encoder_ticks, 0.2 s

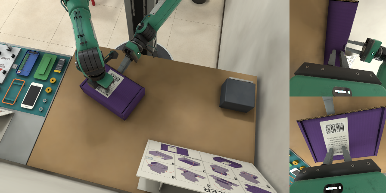R joints 15 -8 -34 86 2 -102 51, 494 22 87, 1 0 -100, 28 96 0, 30. L joints -30 4 -24 99 -131 -10 34, 380 56 56, 92 -29 -26, 25 -8 97, 14. Torso joints 903. Base. Camera 790 302 876, -36 -12 -93, -28 96 -2
2219,1962,1665,3026,2069,889,2629,30,1703,2094,1771,3169,554,1930,2440,14,903,0,0,2048

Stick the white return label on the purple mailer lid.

2183,1961,1649,3058,2058,884,2643,30,1703,2091,1774,3169,554,1933,2438,14,903,0,0,2048
